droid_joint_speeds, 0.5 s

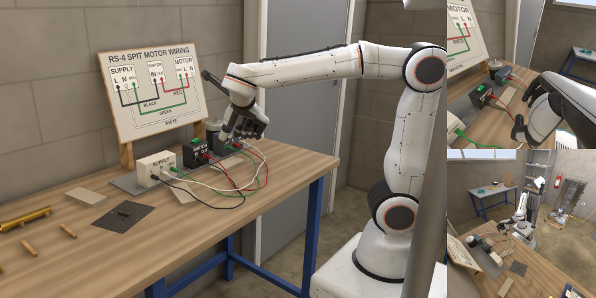R joints -33 -8 109 -73 95 105, 541 102 1005, 43 6 -90, 13 -99 0, 22, tips 23 36 155, 24 97 157, 9 62 105, -14 57 94, -30 56 84. Torso joints 327. Base. Camera -216 930 1407, 64 -68 -36, -73 -69 -1

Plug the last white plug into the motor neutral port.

[-0.04, 0.01, -0.02, -0.02, 0.05, 0.00, 0.83, 0.000, 0.000, 0.000, 0.000, 0.000, 0.000, 0.000, 0.000, 0.000, 0.000, 0.000, 0.000, 0.000, 0.000, 0.000, 0.000, 0.000, 0.000, 0.000]
